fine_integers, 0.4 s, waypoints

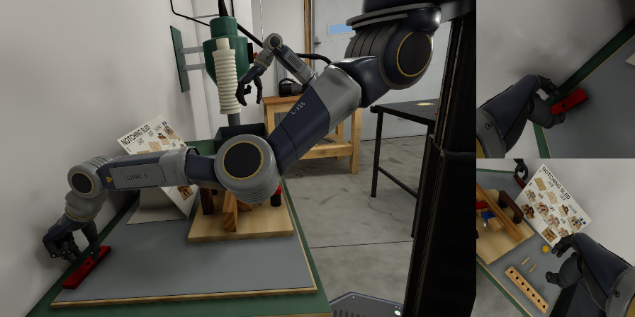R 503 -219 296, 0 0 -100, 77 64 0, 42, tips 15 18 124, 23 75 125, 6 75 125, -10 40 66, -22 39 60. L 687 456 52, 0 1 -100, -97 -23 0, 40, tips 15 -20 124, 24 -74 125, 6 -75 125, -10 -40 66, -22 -40 59. Base. Camera 131 722 417, 41 -85 -33, -91 -40 -11
50283,-21851,29622,-13273,-28412,-30,4182,1455,1805,12422,2325,7480,12504,578,7495,12532,-980,3985,6602,-2161,3939,5953,68659,45605,5211,-24553,19488,83,3960,1453,-1994,12439,2358,-7446,12501,638,-7461,12543,-992,-4041,6573,-2171,-3960,5910,0,0,0

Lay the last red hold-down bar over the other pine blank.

50277,-21884,29618,-13304,-28516,-38,4233,1461,1810,12421,2323,7484,12502,576,7500,12528,-983,3977,6602,-2145,3940,5959,68706,45457,3223,-24555,19484,78,3274,1555,-2617,12339,2357,-7357,12496,638,-7211,12493,-998,-4034,6404,-2146,-3956,5850,62,-2,-3
